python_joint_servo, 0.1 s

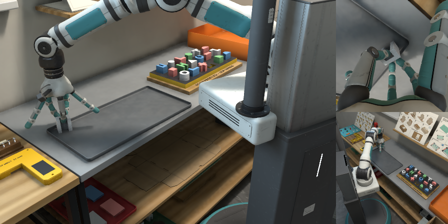R joints -60 56 61 0 63 63, 403 605 833, -1 0 -100, 100 -5 -1, 21, tips 0 -19 146, 111 -36 131, 11 15 146, -11 15 146, -111 -36 131. Torso joints 604. Base. Camera -677 764 1410, 78 -41 -48, -47 -88 -2
arm.servo_j([-1.051, 0.978, 1.066, 0.008, 1.095, 1.093])
arm.gripper.move(0.021)
arm.move_thumb(0.000, -0.019, 0.146)
arm.move_index(0.111, -0.036, 0.131)
arm.move_middle(0.011, 0.015, 0.146)
arm.move_ring(-0.011, 0.015, 0.146)
arm.move_little(-0.111, -0.036, 0.131)
torso.move(0.604)
base.move(0.000, 0.000, 0.000)

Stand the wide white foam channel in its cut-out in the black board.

arm.gripper.move(0.017)
arm.move_thumb(0.000, -0.016, 0.146)
arm.move_index(0.113, -0.037, 0.128)
arm.move_middle(0.009, 0.012, 0.146)
arm.move_ring(-0.010, 0.013, 0.146)
arm.move_little(-0.113, -0.037, 0.129)
